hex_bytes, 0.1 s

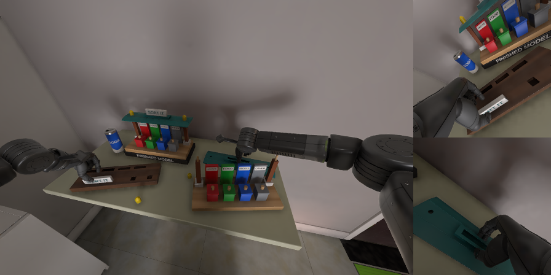R 156 475 485, 0 100 0, 25 0 97, 21, tips 15 27 124, 23 64 125, 6 63 125, -10 40 60, -21 40 54. L -443 433 358, 0 100 0, 11 0 -99, 18, tips 15 -24 124, 15 -70 125, 7 -43 74, -10 -40 66, -21 -40 59. Base. Camera 501, 0 58 82, 100 0 0

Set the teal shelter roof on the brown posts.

8017F4762800800800EEE7F97D881480181980D8028138088008008008008008008017FC802800800800CFF800800800800800800800800800800800800800800800800800800
